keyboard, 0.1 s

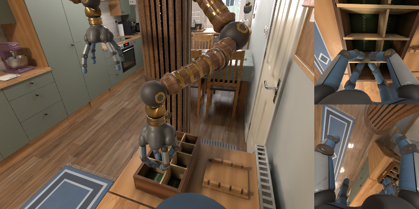R -280 231 878, 0 100 0, 74 0 -67, 195, tips 0 -110 179, 109 0 179, 0 109 179, -109 0 179. L -27 515 483, 1 100 -3, 93 0 36, 24, tips 0 22 178, 22 0 178, 0 -21 178, -21 -1 177. Base. Camera 580, -4 48 88, 100 8 0

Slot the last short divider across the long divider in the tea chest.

L> r3 z8 thumb 0 5 0 index 6 0 0 middle 0 -6 0 ring -7 0 0
